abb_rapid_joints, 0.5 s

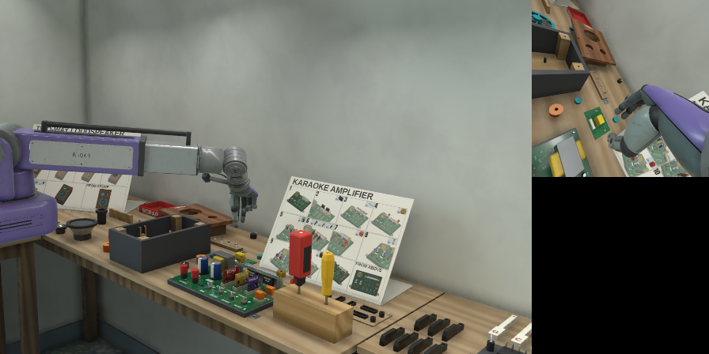R joints 38 86 122 36 -75 -77, 612 -293 150, 1 0 -100, 84 55 1, 35, tips 15 23 122, 24 73 123, 6 73 123, -8 32 79, -18 32 70. Torso joints 690. Base. Camera -577 -1536 646, 71 67 -21, 69 -72 3
MoveAbsJ [37.6,86.2,121.5,36.2,-75.3,-76.9], vmax, fine, tool0;
g_MoveTo 35.1;
Set_thumb [14.7,22.7,121.6];
Set_index [23.7,72.6,123.0];
Set_middle [5.9,73.1,122.9];
Set_ring [-8.5,31.7,78.5];
Set_little [-17.5,32.0,69.8];
Set_torso [689.9];
Set_base [0.0,0.0,0.0];

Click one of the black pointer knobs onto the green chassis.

MoveAbsJ [44.8,84.8,248.9,36.7,-88.7,-97.0], vmax, fine, tool0;
g_MoveTo 35.3;
Set_thumb [14.9,22.7,121.5];
Set_index [23.7,73.0,122.9];
Set_ring [-8.5,31.6,77.6];
Set_little [-17.3,32.2,70.3];
Set_base [0.0,0.1,0.0];
